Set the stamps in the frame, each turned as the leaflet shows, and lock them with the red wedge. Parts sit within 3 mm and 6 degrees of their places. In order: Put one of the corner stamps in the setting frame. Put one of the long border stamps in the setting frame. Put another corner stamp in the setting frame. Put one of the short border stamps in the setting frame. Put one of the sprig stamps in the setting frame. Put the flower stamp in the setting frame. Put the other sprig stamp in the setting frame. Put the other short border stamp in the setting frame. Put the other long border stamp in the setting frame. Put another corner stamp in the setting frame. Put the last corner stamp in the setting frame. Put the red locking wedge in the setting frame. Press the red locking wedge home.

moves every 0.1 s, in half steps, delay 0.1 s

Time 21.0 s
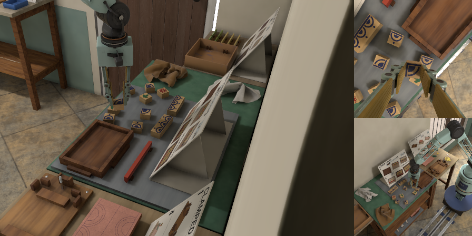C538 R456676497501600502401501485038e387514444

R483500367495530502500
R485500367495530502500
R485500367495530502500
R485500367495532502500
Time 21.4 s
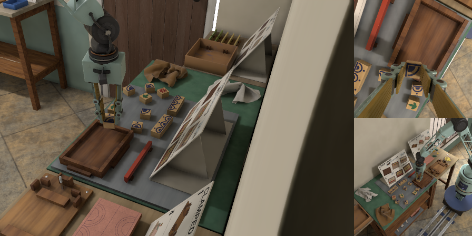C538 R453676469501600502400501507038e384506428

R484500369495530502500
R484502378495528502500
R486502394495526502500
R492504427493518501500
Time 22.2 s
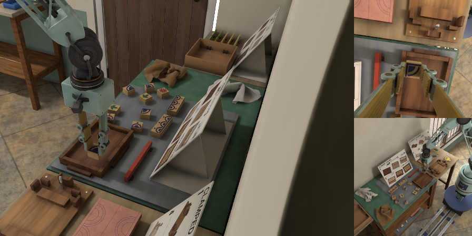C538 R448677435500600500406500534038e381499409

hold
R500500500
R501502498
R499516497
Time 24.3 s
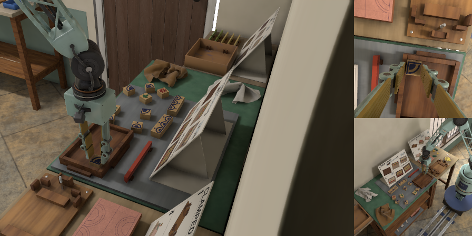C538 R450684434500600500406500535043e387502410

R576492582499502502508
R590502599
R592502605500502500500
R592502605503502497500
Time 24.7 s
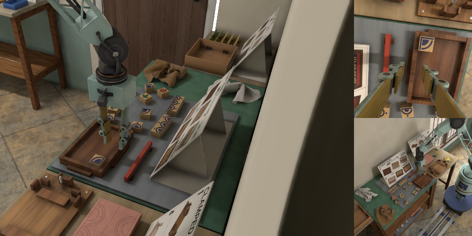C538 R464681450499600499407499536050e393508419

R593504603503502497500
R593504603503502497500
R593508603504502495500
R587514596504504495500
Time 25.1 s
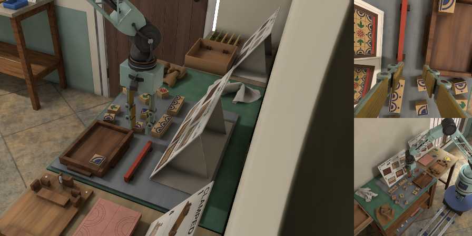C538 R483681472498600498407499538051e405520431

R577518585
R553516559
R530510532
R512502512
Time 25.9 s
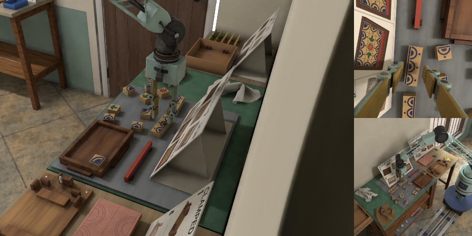C538 R500684491499600500408500539051e416534442

R500526500
R500532500
R500528500
R500524500
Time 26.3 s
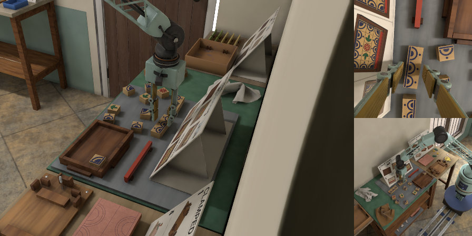C538 R500688491500600500408500539051e417535443

R500520500
hold
R500502500
hold
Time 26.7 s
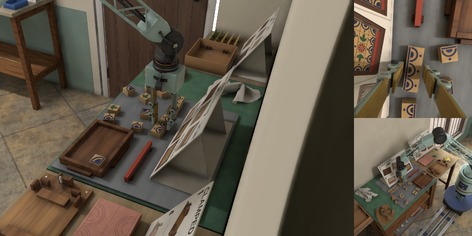C538 R500692491500600500408500539051e418537443

R500500500500500500476
hold
hold
hold
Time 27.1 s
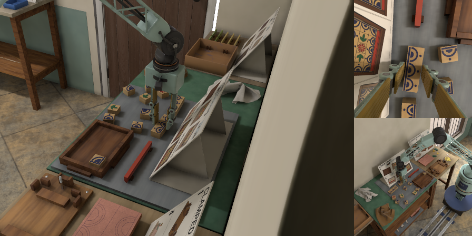C538 R500692491500600500408500539039e418537443

hold
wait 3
R500490500
R500474500
R498444499
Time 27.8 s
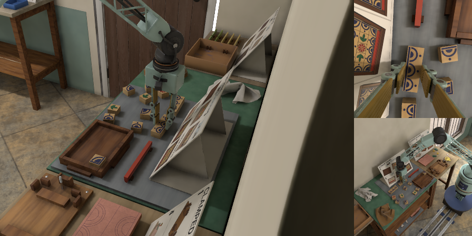C538 R500692491500600500408500539038e418537443

R494426498
R480436485
R461458468
R436482447500498500500
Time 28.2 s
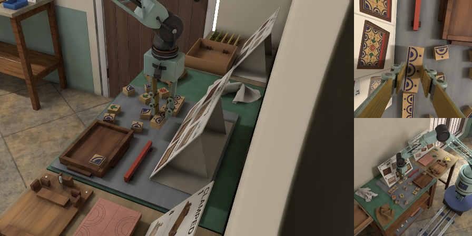C538 R498679489500600500408500539038e412530440

R416492432
R407498423499496502500
R405498423
R405498423496498505500
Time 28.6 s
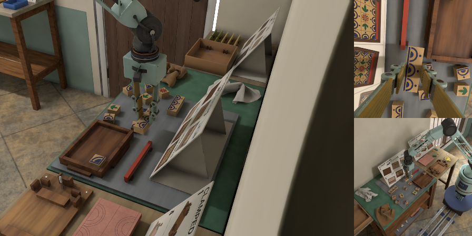C538 R482677476502600502407502538038e401517431

R407500423496498505500
R411500427496496505500
R423502437
R449502457
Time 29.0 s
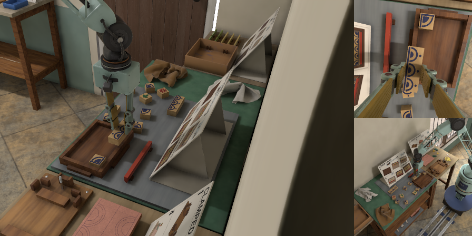C538 R463677460502600501407502536038e389506422

R473502476
R491500492
R498500499
R502500501499498502500
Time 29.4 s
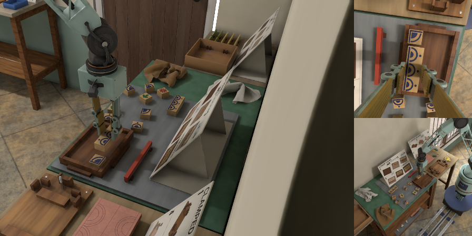C538 R455677454501600500406501535038e385503419

hold
hold
R498516499
R499530497
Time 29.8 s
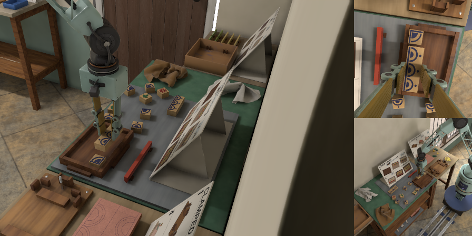C538 R455677454500600500406500534038e386504419

R501540498
R501534498
R502530496
R503522493
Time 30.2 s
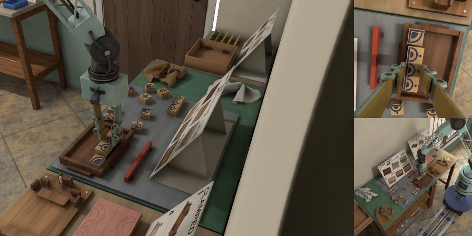C538 R455684454500600500406500534038e390507421

R503514493
R502510494500500500510
R502504496500500500505
R501502498
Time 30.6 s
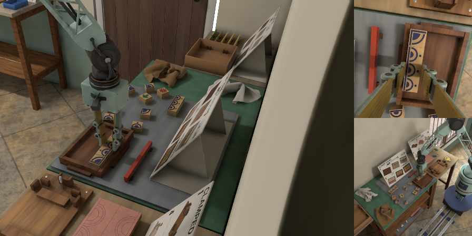C538 R456688452500600500406500534038e393508421

hold
hold
hold
R500488500
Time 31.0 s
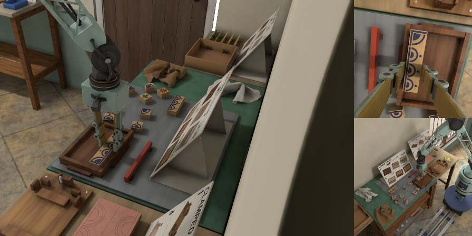C538 R456688452500600500406500534044e393509421

R500476504
R501466522500504500500
R501466548500508500500
R504476587500512500500
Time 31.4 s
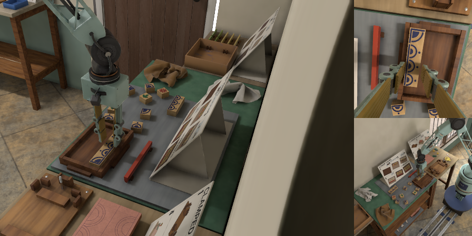C538 R456683455500600500407500536044e390507421

R506492620500516500508
R507502642500518500500
R506502648500520500500
R507502647502520501500
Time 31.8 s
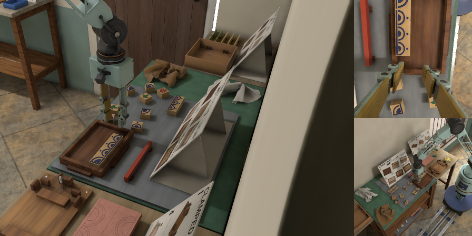C538 R457681480500600499412501547052e389510433

R506504648504520500500
R506502650504520500500
R506502650504520500500
R508506649505518498500
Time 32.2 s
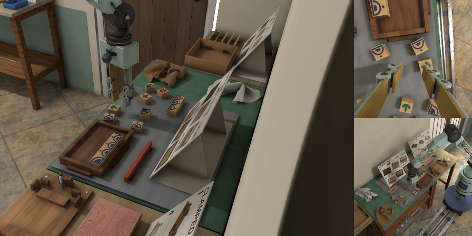C538 R458680512499600497420501560052e391519451

R507508647505518498500
R507512638505518498500
R506518620507516499500
R503516584507512499500
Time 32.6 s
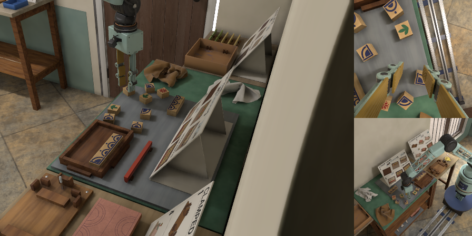C538 R460682541500600497429502570052e392532468

R503510545
R503504519
hold
hold
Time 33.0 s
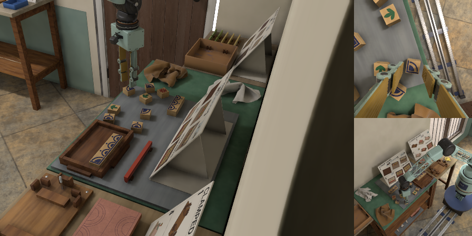C538 R460684550500600499432501573052e393538475

hold
R500512500
R500526500
R500534500
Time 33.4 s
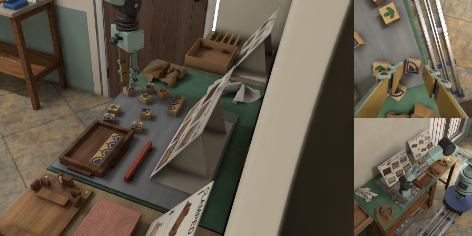C538 R460685550500600500432500573052e393538475

R500530500
R500524500
R500518500
R500508500
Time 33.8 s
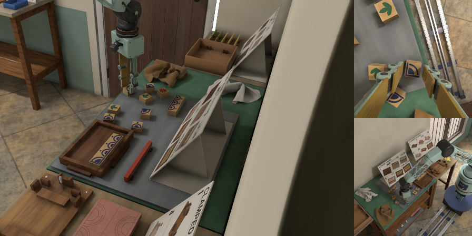C538 R460692550500600500432500573052e395541476

hold
hold
R500500500500500500476
hold
hold
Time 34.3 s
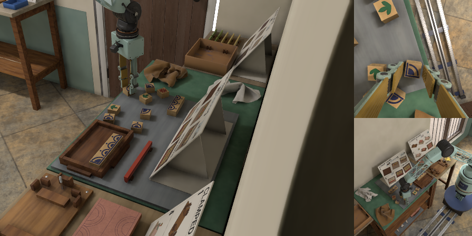C538 R460692550500600500432500573052e395541477

hold
hold
hold
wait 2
R500488500
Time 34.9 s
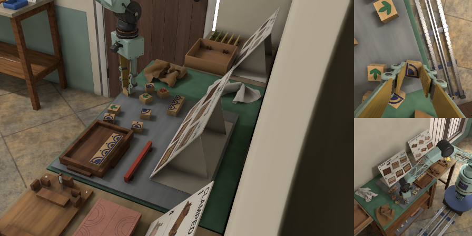C538 R460692550500600500432500573038e395541477

R500472500
R500446500
R501430494
R499436471497496501500
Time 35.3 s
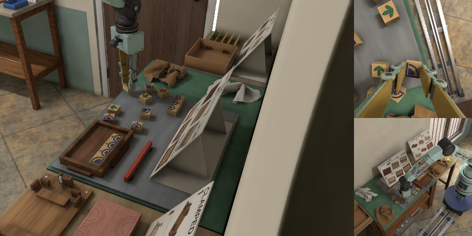C538 R460684550500600501432500573038e394538475

R502456444499490502500
R504482408499484502500
R504494382499480502500
R505500370499478502500
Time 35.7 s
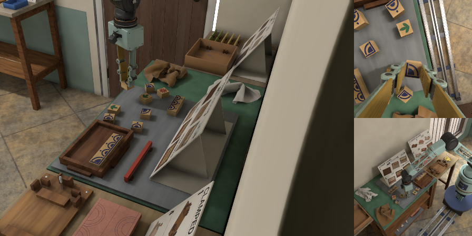C538 R461677535501600501425500567038e391529466

R504500367497478501500
R503498366496478500500
R503498366495478502500
R505500365493478501500
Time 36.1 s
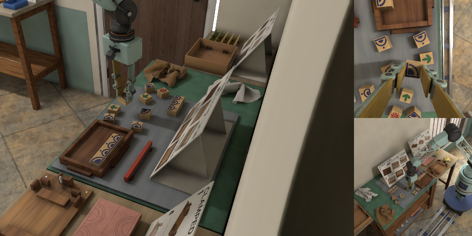C538 R461677508501600503415499553038e391518449

R506502368495478502500
R503500375496478500500
R503502390496480500500
R503502427494488499500
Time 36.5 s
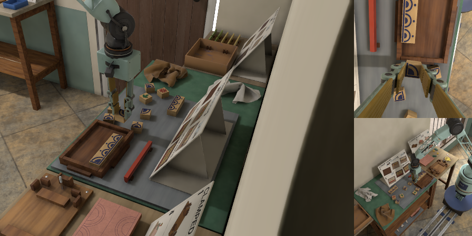C538 R462677480500600503408499539038e390511434

R502502460493494501500
R500500485
hold
hold
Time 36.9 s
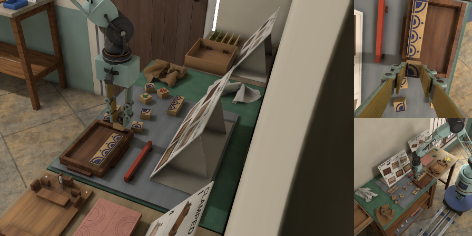C538 R462677472500600500406500535038e390509429

hold
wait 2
R501500503
hold
hold
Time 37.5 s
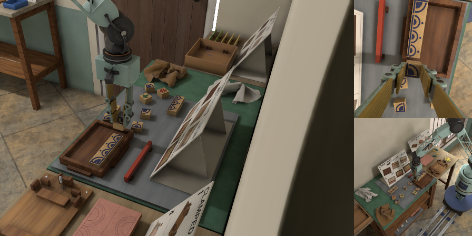C538 R463677473500600500406500535038e391510430

hold
R500514500
R501526498
R501528498
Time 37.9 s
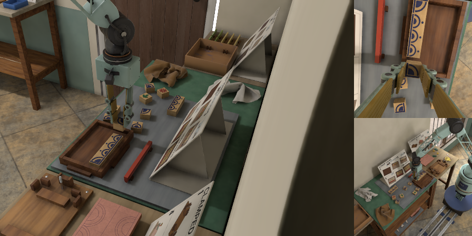C538 R463679473500600500406500535038e391510430

R498520495
R497512492501500498500
R496508490
R496508494
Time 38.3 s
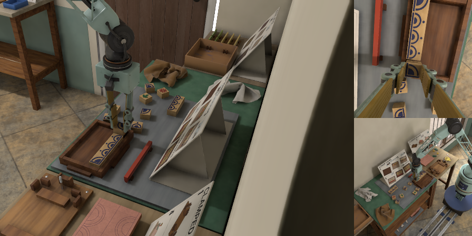C538 R462683472500600500406500535038e393512431

R501514498
R504518500
R504518500
R504516502
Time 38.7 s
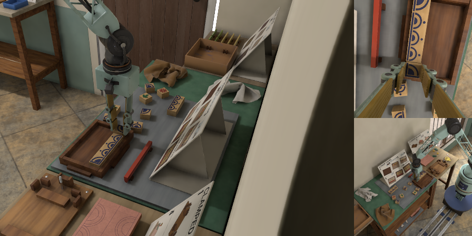C538 R463686471500600500406500535038e395513431

R502512501500500500510
R502506501500500500505
R500502500
hold
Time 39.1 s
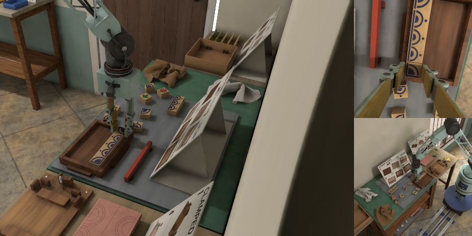C538 R463688471500600500406500535048e397514432

hold
hold
hold
hold
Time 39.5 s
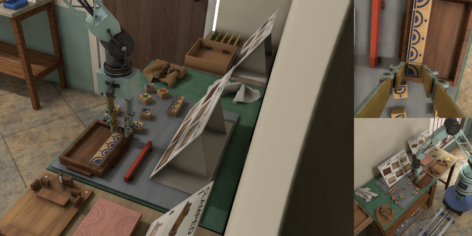C538 R463688471500600500406500535043e396514432

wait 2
R500488500
R502476501500502500500
R506466507500514500500
R512466514500532500500
R518476523500554500500
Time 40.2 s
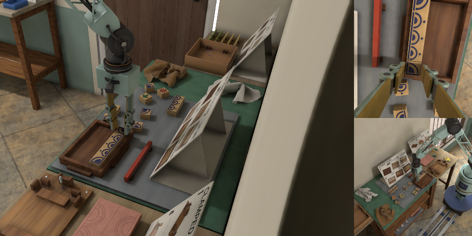C538 R463685471500600500407500536043e394513431

R524492530500570500500
R531502535500578500503
R531504535500580500500
R529504534500580500500
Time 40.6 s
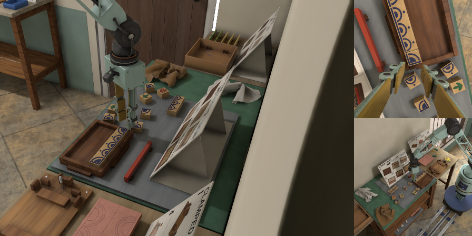C538 R468681478500600500436500577045e396514433

R529510534501580498500
R529512534501580498500
R523514527503566499500
R514510517503540499500
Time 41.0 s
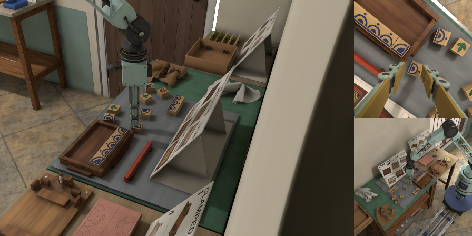C538 R474682485499600499490501600046e400520438

R506504507502518496500
hold
hold
hold
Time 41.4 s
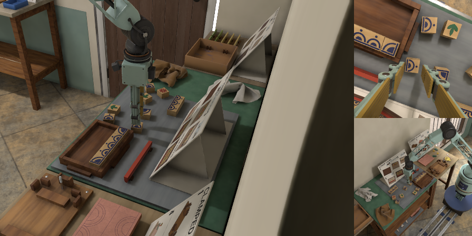C538 R476684487500600499510501600046e402521440

R500500500502500501500
R500502500
R500514500
R500526500
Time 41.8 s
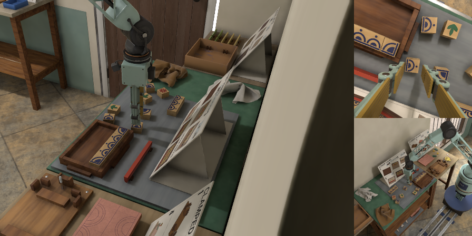C538 R476684487500600500510500600046e402521439

R500532500
R500528500
R500522500
R500518500
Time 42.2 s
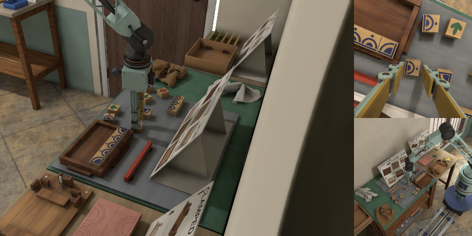C538 R476690487500600500510500600046e404524441

hold
hold
R500500500500500500481
hold
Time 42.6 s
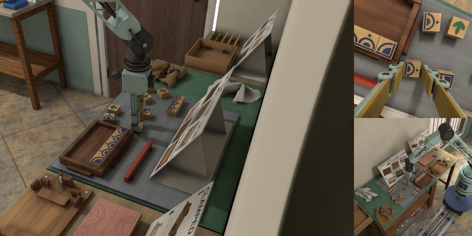C538 R476692487500600500510500600046e405525442

hold
hold
hold
hold
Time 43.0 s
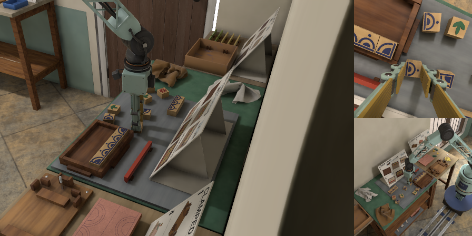C538 R476692487500600500510500600038e405525442

R500488500
R500472500
R498446499
R496430494
R483434478499502502500
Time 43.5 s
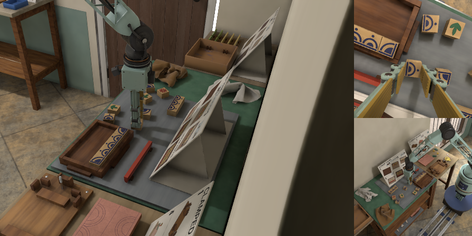C538 R476686487500600500510500600038e403522440

R468458458499506502500
R447482432499512502500
R432494410499514502500
R423498400497514501500
